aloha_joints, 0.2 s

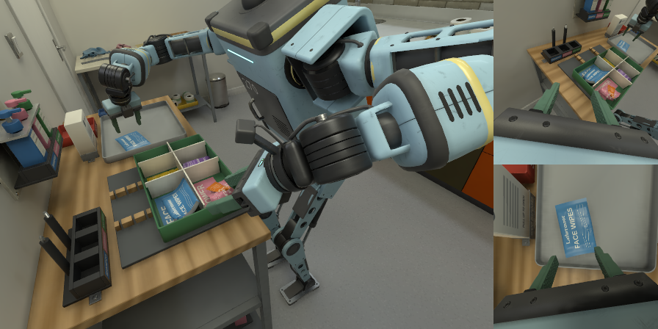R joints 104 46 -85 106 -113 106 132, 507 -293 931, 10 -36 -93, -96 -27 0, 69. L joints 81 118 -68 135 -37 32 -59, 358 364 1046, 55 -61 -57, -73 -68 2, 60. Torso joints 432. Base. Camera 440 701 1352, -29 -75 -59, -90 42 -9
[1.409, 2.051, -1.189, 2.350, -0.642, 0.551, -1.035, 0.55, 1.814, 0.796, -1.477, 1.851, -1.975, 1.844, 2.310, 0.62, 0.432, 0.000, 0.000, 0.000]

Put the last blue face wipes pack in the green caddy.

[1.408, 2.051, -1.189, 2.350, -0.643, 0.551, -1.034, 0.55, 1.797, 0.818, -1.466, 1.793, -1.971, 1.862, 2.391, 0.62, 0.432, 0.000, 0.000, 0.000]
